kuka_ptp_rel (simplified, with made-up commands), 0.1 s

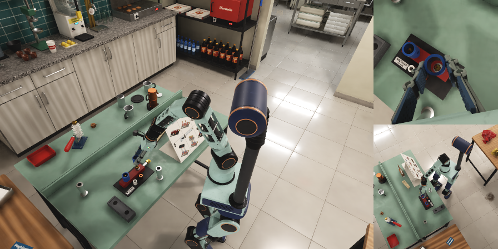R joints -35 21 -46 129 77 31 80, 515 29 130, 45 23 -86, 47 -88 1, 38. Torso joints 370. Base. Camera -18 810 1199, 21 -72 -66, -96 -30 1

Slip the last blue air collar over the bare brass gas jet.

PTP_REL {A1 0.34, A2 0.38, A3 0.45, A4 0.27, A5 1.27, A6 -0.09, A7 -1.22}
GRIP(0.0)
